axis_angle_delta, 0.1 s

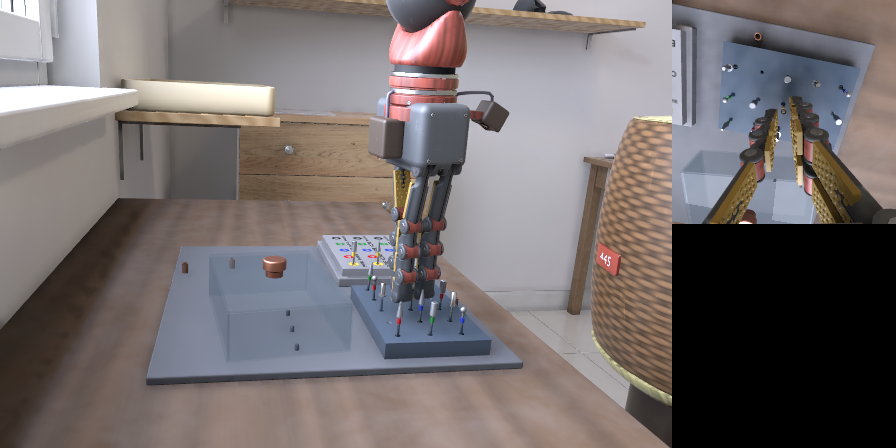R 483 174 62, -1 -5 -100, -44 90 -4, 13. Camera 546 726 251, 2 -97 -24, -100 -4 6

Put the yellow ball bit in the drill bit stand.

position: 0.0 0.0 -0.1; gripper: 0.0
